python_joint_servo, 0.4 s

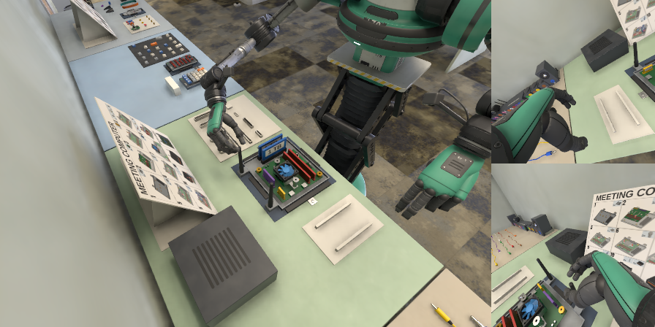R joints 30 37 -31 86 87 -51 12, 533 -109 143, -17 74 -65, 97 23 0, 21, tips 15 29 125, 24 65 125, 6 65 125, -10 40 66, -21 39 60. L joints -6 57 12 129 49 -79 26, 413 329 212, 0 -1 -100, -100 1 0, 68, tips 15 -5 125, 23 -88 126, 6 -89 126, -10 -40 66, -21 -39 59. Torso joints 379. Base. Camera 846 295 703, -39 -47 -79, -72 69 -5
right.servo_j([0.520, 0.652, -0.535, 1.499, 1.516, -0.888, 0.208])
right.gripper.move(0.021)
right.move_thumb(0.015, 0.029, 0.125)
right.move_index(0.024, 0.065, 0.125)
right.move_middle(0.006, 0.065, 0.125)
right.move_ring(-0.010, 0.040, 0.066)
right.move_little(-0.021, 0.039, 0.060)
left.servo_j([-0.110, 1.003, 0.215, 2.256, 0.859, -1.373, 0.462])
left.gripper.move(0.068)
left.move_thumb(0.015, -0.005, 0.125)
left.move_index(0.023, -0.088, 0.126)
left.move_middle(0.006, -0.089, 0.126)
left.move_ring(-0.010, -0.040, 0.066)
left.move_little(-0.021, -0.039, 0.059)
torso.move(0.379)
base.move(0.000, 0.000, 0.000)

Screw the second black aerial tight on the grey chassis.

right.servo_j([0.506, 0.633, -0.537, 1.463, 1.522, -0.873, 0.164])
right.move_index(0.024, 0.064, 0.125)
